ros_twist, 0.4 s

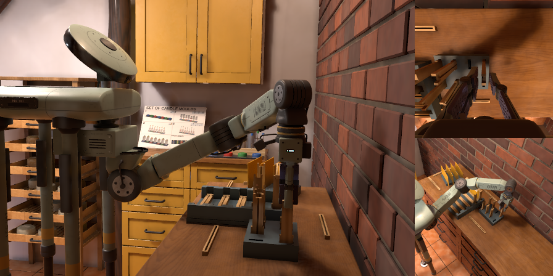R 729 -285 148, 0 0 -100, -1 -100 0, 24. Base. Camera 707 -1307 411, -17 98 -12, 99 17 2

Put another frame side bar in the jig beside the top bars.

twist: {linear: {x: 0.000, y: 0.000, z: -0.135}, angular: {x: 0.00, y: 0.00, z: 0.00}}
gripper: {position: 0.024}
cmd_vel: {linear: {x: 0.000, y: 0.000}, angular: {z: 0.000}}
